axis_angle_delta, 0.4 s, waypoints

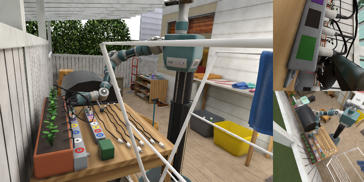R 554 -451 61, 54 -76 -35, 84 47 27, 0, tips 12 38 105, 18 59 108, 7 45 63, -10 43 56, -22 42 51. Base. Camera 1053 485 421, -76 -61 -25, -64 77 6

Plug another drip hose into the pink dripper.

position: -0.1 -0.2 -1.3; rotation: 0.53 -0.64 -0.56 3.4; thumb: 1.0 2.7 -2.1; index: 0.7 -2.9 -2.3; middle: 0.0 0.0 0.0; ring: 0.0 0.0 0.0; little: 0.0 0.0 0.0
base: 0.0 0.0 0.0
